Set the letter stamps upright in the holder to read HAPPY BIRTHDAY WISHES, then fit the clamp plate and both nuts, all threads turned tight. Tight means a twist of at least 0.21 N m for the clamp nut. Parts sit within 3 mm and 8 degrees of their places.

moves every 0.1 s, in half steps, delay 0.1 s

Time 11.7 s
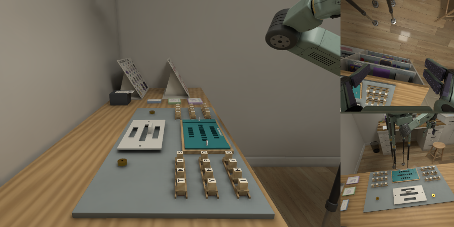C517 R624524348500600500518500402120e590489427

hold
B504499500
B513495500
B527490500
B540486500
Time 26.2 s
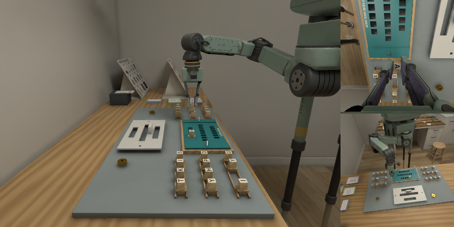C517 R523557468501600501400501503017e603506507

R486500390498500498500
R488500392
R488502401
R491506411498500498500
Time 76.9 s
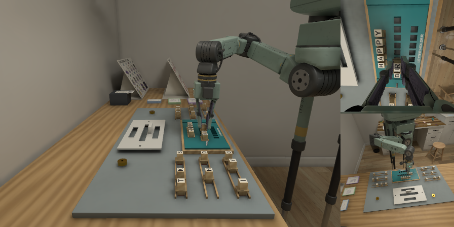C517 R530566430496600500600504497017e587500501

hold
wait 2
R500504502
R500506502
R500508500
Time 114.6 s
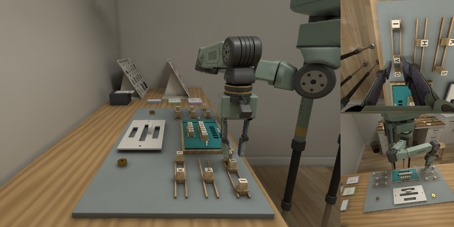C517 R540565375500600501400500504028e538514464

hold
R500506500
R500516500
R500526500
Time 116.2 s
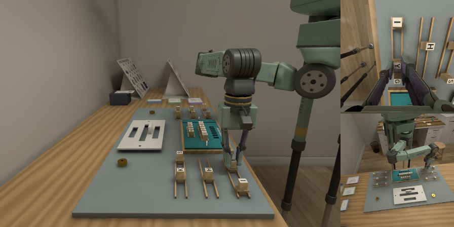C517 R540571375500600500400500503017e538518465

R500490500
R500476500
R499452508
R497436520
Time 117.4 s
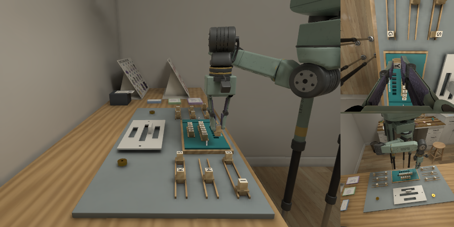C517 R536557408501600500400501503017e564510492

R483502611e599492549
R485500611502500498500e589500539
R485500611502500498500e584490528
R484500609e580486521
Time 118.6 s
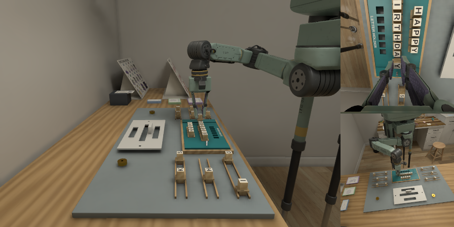C517 R530565456503600500400503503017e601515508

hold
hold
R500502500
R498506500
R498508500
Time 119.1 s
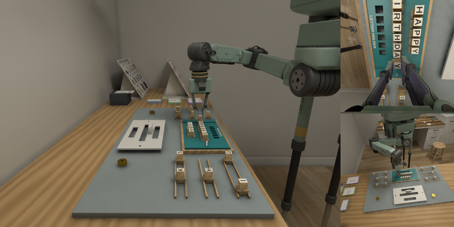C517 R530566456503600500400503503017e601515508

R500510500
R500510500
R500512500
R500512500
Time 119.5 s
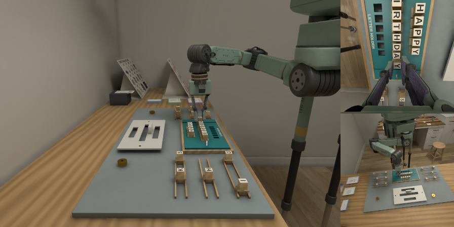C517 R530568456503600500400503503017e601516508

R500516500
R500510500
R498506500
hold
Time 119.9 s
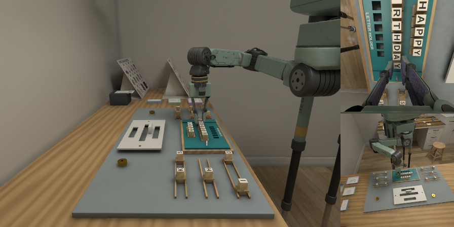C517 R530570456503600500400503503017e601517509

hold
hold
R498502500500500500511
hold
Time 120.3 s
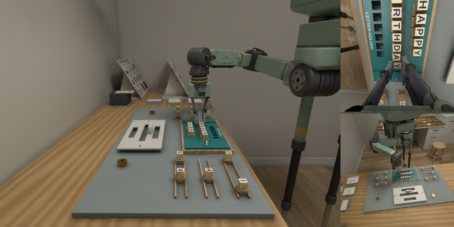C517 R530571456504600500400504503017e601517509

hold
hold
R502494500
R502484500
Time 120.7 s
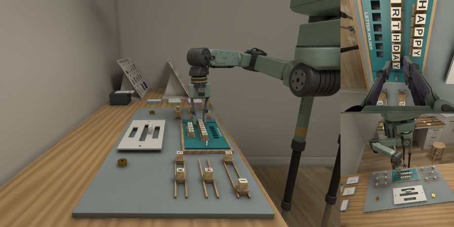C517 R529571456504600500400504503028e600517508

R504474515
R508466538
R515472565
R521484591500500502500
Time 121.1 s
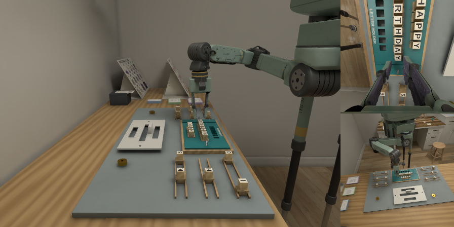C517 R531565461504600500400504503028e603515509

R523496605e581480501
R526500614500500502500e582476497
R526500614502500502500
R524502610501500504500
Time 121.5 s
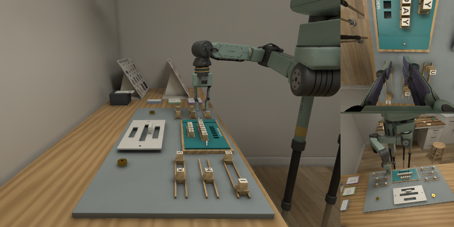C517 R536564483502600499400502503028e619513509

R524502611
R526500612
R525500608
R523502603
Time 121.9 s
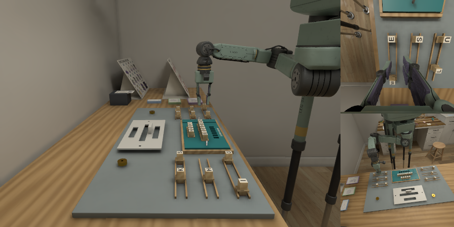C517 R541564506500600499400500503028e630515508

R520504585
R513506555
R506504527
R501502508
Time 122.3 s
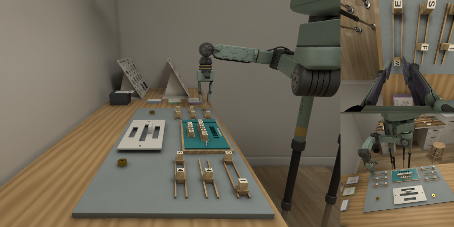C517 R545565522500600499400501503028e633516508

hold
hold
hold
R498508500
R498516500500500502500
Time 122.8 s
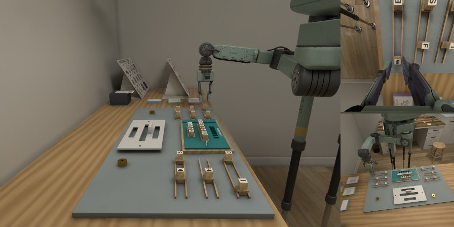C517 R545565522501600500400501503028e633516508

R498528500
R500532500
R500522500
R500510500
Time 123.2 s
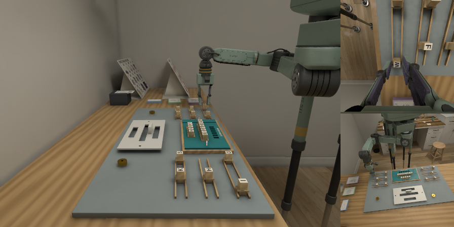C517 R545570522500600500400500503028e633519508

hold
hold
R500500500500500500486
hold
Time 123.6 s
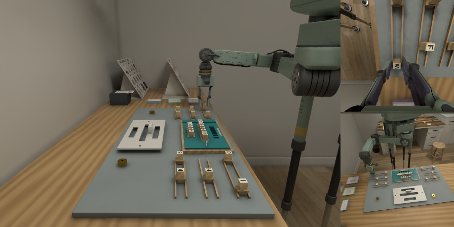C517 R545571522500600500400500503028e634520508

hold
hold
R500500500500500500494
hold
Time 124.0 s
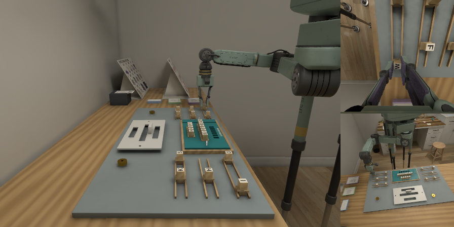C517 R545571522500600500400500503018e634520508

hold
hold
R500490500
R500476498500502500500
R501450492500508500500
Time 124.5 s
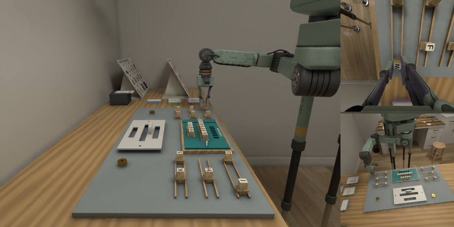C517 R545571522500600500400500503017e634520508

R499434480500520500500
R499440447500548500500
R496462416500576500500
R496482394498598498500e504444488
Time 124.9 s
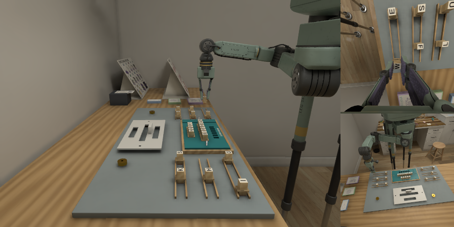C517 R544560517499600500402499519017e634513507

R495494386498604500500
R496500382498610500500
R496502382498610500500
R495502386496606499500
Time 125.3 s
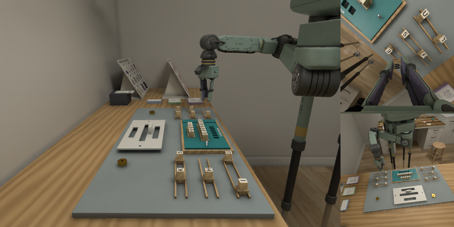C517 R543557494500600501439499579017e633502505

R496502392496598501500e473466491
R496500394498598502500e465488500
R495500396498596502500e457500505
R493500395498596500500e446498505
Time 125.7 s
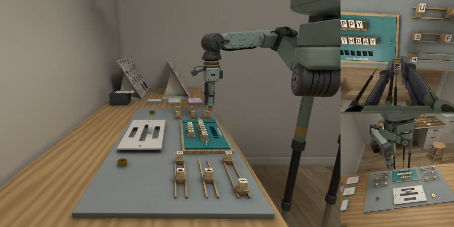C517 R543557472500600500508500600017e627494503

R495500398498594500500e439500504
R495500398498596500500e433494499
R495500396498598502500e426490494
R497500400498594502500e420494491
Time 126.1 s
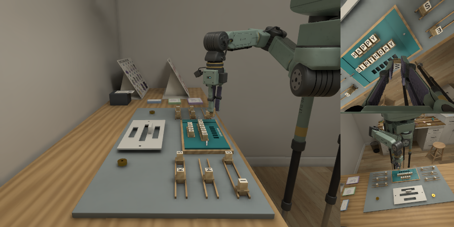C517 R542557450499600500570501572017e614493504

R497502398498594502500e402518494
R496506404498590500500e394528490
R495520430498568500500e419518486
R498540463500538500500e455508490
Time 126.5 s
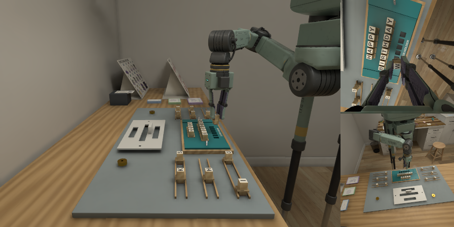C517 R541558429498600500599502514017e595495502

R500542488e482508497
R500532498
R500518500
R500508500
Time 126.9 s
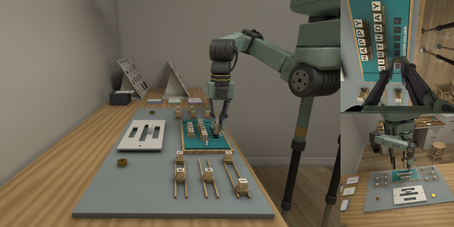C517 R540565424499600500600501498017e589496501

hold
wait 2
R500502500
R500504500
R500508500
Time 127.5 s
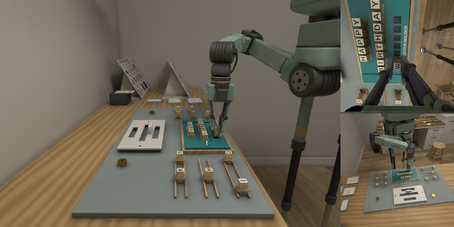C517 R540566424498600500600502498017e589497501

R500510500
R500510500
R500510500
R500510500
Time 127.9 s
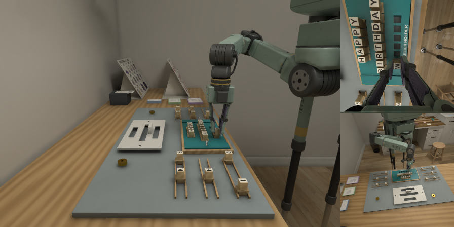C517 R540568424498600500600502498017e588497501

R500512500
R500510500
R500508500
R500504500500502500500
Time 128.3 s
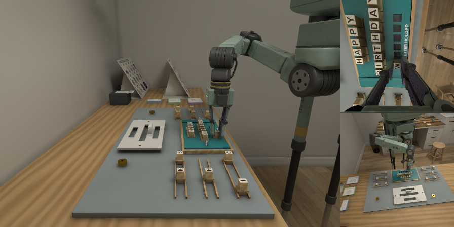C517 R540571424498600500600502498017e588498501

hold
hold
R500502500500500500511
hold
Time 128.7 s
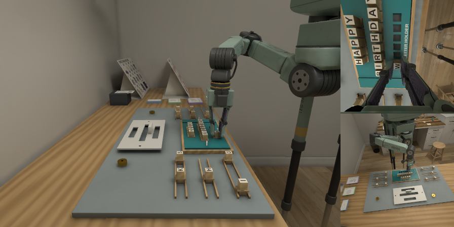C517 R540571424498600500600502497017e588498501

hold
hold
R500494500
R500486500500498500500
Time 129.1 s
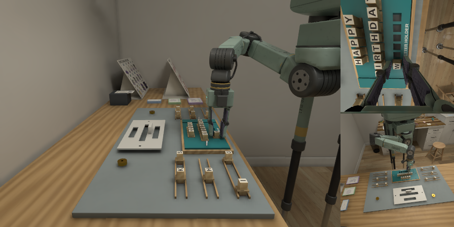C517 R540571424498600500600502497028e588498501

R499476492500490500500
R500468474500468500500
R500468451500440500500
R499480431500412500500
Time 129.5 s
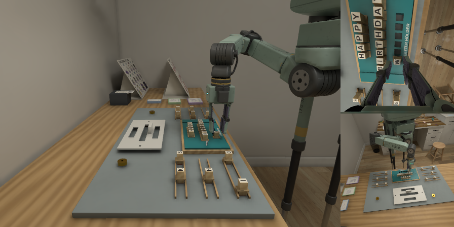C517 R540567422498600500600502507028e586497500

R500494417500396498500e403528463
R499500409500388498500
R499502409500386500500
R499502411500386500500
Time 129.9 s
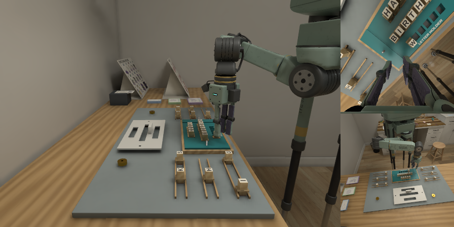C517 R540564406499600499572501569028e568501492

R499500411500386500500
R499500411500388500500e416526421
R499500409500386500500e421530418
R501500411500388500500e429528413
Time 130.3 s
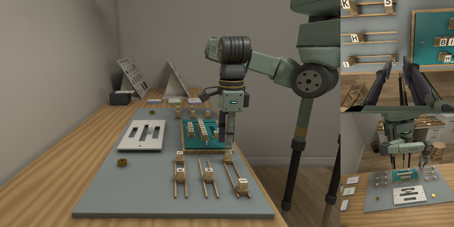C517 R540564387500600500498500600028e549505477

R500500413500388502500e440524413
R501500411500386502500
R498500413500388500500
R498500416498394500500
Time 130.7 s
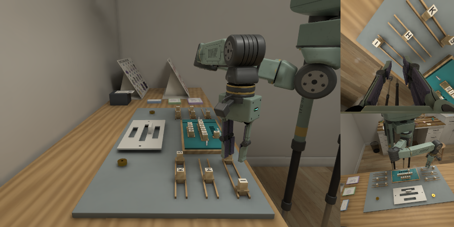C517 R540564368500600500425500566028e535511458

R500504427498408500500
R500506451498438502500
R500504474500464502500
R500502490
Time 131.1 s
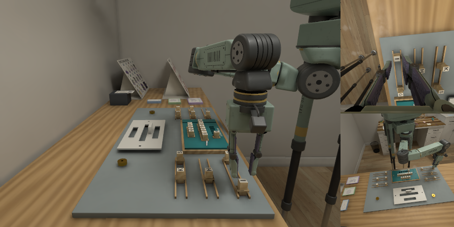C517 R540565353500600500400500509028e529514443

hold
hold
hold
R500508502
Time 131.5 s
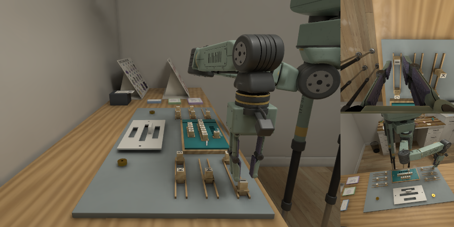C517 R540565352499600500400499503028e529514441

R500516502
R500526500
R500532500
R500524500
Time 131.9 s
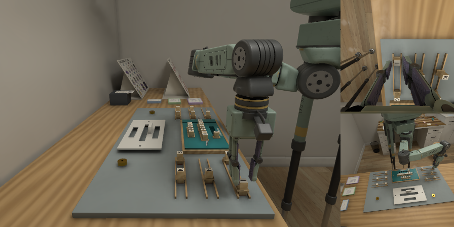C517 R540568352499600500400499503028e528515442

R500510500
hold
R500500500
R498500500500500500486
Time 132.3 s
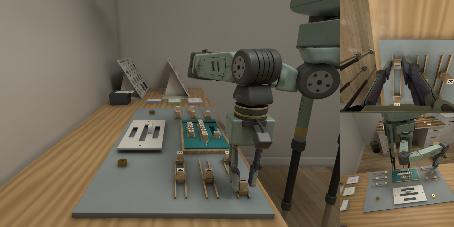C517 R540571352499600500400499503028e528517442

hold
R500500500
hold
R500500500500500500494
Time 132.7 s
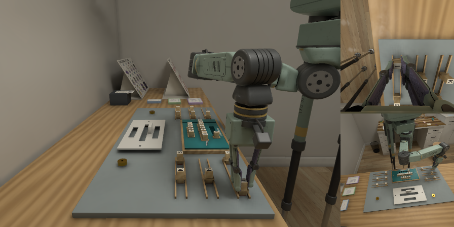C517 R540571352499600500400499503018e528517442

hold
hold
hold
R500490500
R500476502
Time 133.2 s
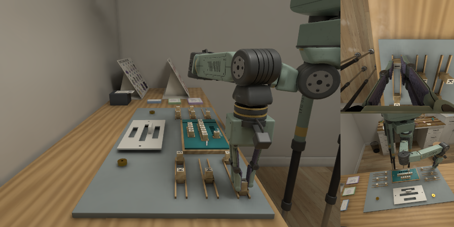C517 R540571352499600500400499503017e528517442

R501452508e503486507
R501436518
R500442547
R499460577500500498500e531468578
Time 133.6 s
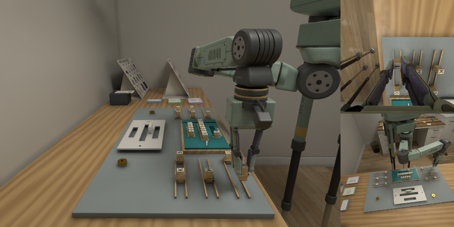C517 R540561355499600500400499503017e529514443

R500482595e546468603
R499494603e551486604
R501502606
R501502606
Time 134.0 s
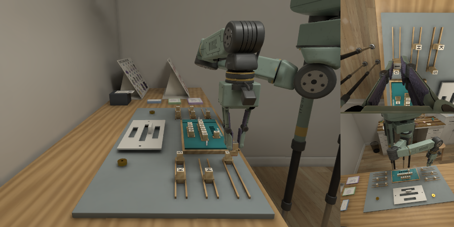C517 R540557375500600499400500503017e538509462

R500502608e578494600
R500500609502498498500e589488598
R501500606
R499500605501500496500e596504581
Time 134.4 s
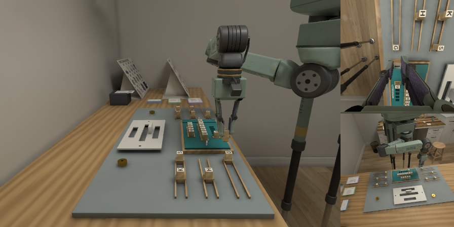C517 R540557397500600500400500502017e553510483

R499502605e605490572
R501500606
R502500598e595510550
R500506583e587494537
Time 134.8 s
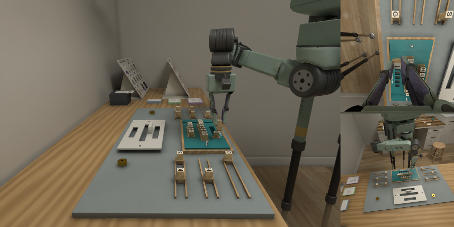C517 R540557419502600499400502503017e575511499

R499524555e561490522
R499540528e529508511
R499542508
R500532502
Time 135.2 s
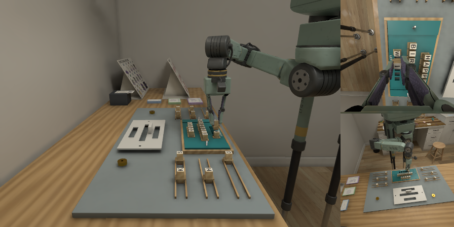C517 R540563429502600500400502503017e588511505

R500516500
hold
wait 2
R500500498
R500504498
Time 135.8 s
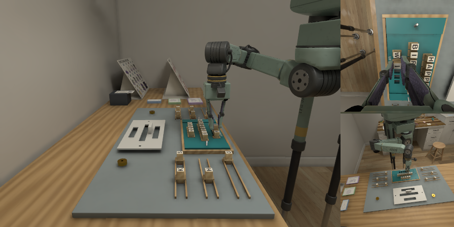C517 R540566430502600500400502503017e588513505

R500508500
R500510500
R500510500
R500510500
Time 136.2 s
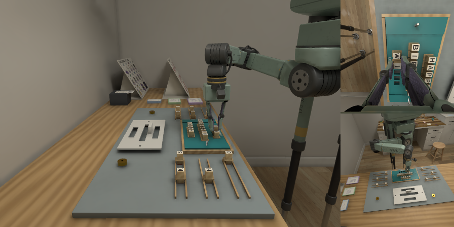C517 R540568429502600500400502503017e588514505

R500510500
R500510500
R500510500
R500508500
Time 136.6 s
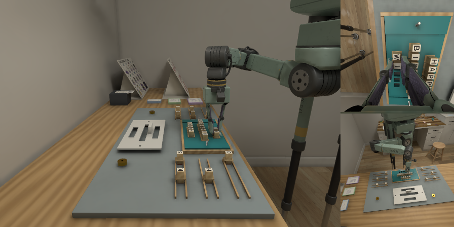C517 R540570429502600500400502503017e588515505

R500504500
R500502500
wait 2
R500502500500500500510
hold
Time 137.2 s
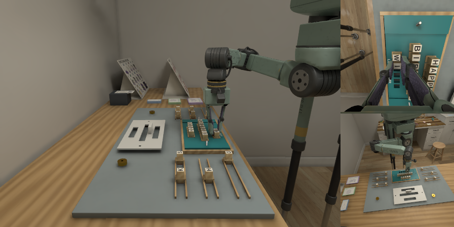C517 R540571429502600500400502503017e588516505

hold
hold
hold
hold
R500494500
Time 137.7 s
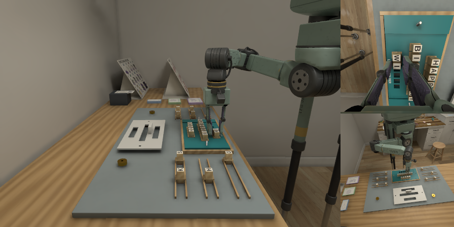C517 R540571429502600500400502503027e588516505

R500484498
R492474488
R476468472
R458472450
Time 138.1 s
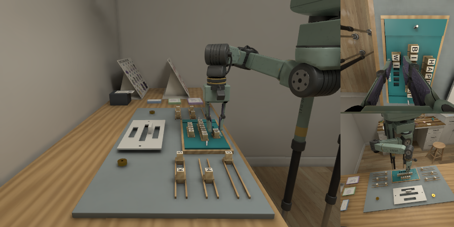C517 R539567428502600500400502503027e587514505

R443484430
R435496418500500502500
R431500413
R428500411
